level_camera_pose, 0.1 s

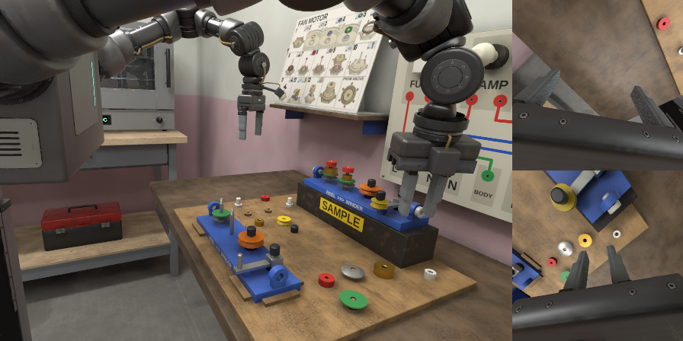R 271 175 475, 2 99 15, 100 -2 -4, 29. L -10 141 992, 0 100 0, -40 0 -92, 110. Camera 316, 1 26 97, 100 -5 0
R568544369502599515600498496029 L498535498500600500460500408110

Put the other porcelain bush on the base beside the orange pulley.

R575554369504599517599498488029
